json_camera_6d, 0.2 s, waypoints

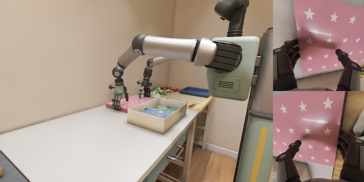R 61 49 1352, -18 98 -1, 52 10 85, 103, tips 0 -60 145, 23 61 146, 0 61 146, -23 61 146. L -104 88 1110, 9 91 39, 54 -38 75, 103, tips 0 59 145, 23 -61 146, 0 -61 146, -23 -61 146. Base. Camera 352, 5 -98 -19
{"right": {"position": [0.061, 0.049, 1.352], "rotation": [-0.837, -0.151, 0.526, 0.516, 0.104, 0.850], "gripper": 0.103, "thumb": [0.000, -0.060, 0.145], "index": [0.023, 0.061, 0.146], "middle": [0.000, 0.061, 0.146], "ring": [-0.023, 0.061, 0.146]}, "left": {"position": [-0.104, 0.088, 1.110], "rotation": [-0.836, -0.144, 0.530, 0.541, -0.380, 0.751], "gripper": 0.103, "thumb": [0.000, 0.059, 0.145], "index": [0.023, -0.061, 0.146], "middle": [0.000, -0.061, 0.146], "ring": [-0.023, -0.061, 0.146]}, "base": [0.000, 0.000, 0.000]}

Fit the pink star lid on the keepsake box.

{"right": {"position": [0.059, 0.050, 1.348], "rotation": [-0.842, -0.151, 0.519, 0.506, 0.116, 0.855], "gripper": 0.088, "thumb": [0.000, -0.060, 0.145], "index": [0.023, 0.057, 0.147], "middle": [0.000, 0.057, 0.147], "ring": [-0.023, 0.057, 0.146]}, "left": {"position": [-0.101, 0.087, 1.113], "rotation": [-0.835, -0.144, 0.532, 0.542, -0.385, 0.747], "gripper": 0.088, "thumb": [0.000, 0.060, 0.145], "index": [0.023, -0.057, 0.146], "middle": [0.000, -0.058, 0.147], "ring": [-0.023, -0.057, 0.147]}, "base": [0.000, 0.000, 0.000]}
